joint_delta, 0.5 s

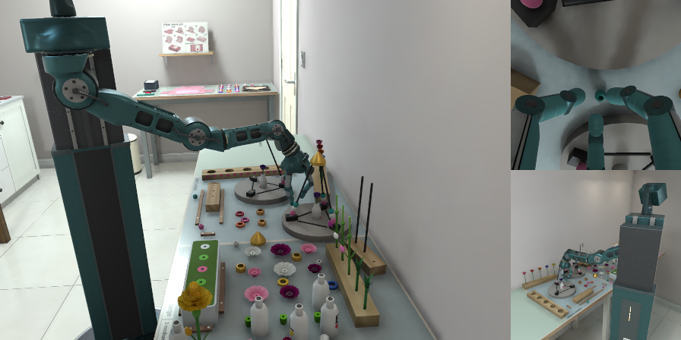R joints -89 55 37 -18 -57 -152, 118 627 41, 0 -1 -100, -41 -91 1, 29, tips 0 -23 152, 20 11 153, -19 11 152. Torso joints 626. Base. Camera 1226 69 620, -87 33 -36, 36 93 -3

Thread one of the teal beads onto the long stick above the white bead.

R501517411483570529501t500500500i500500500m500500500 B500500500
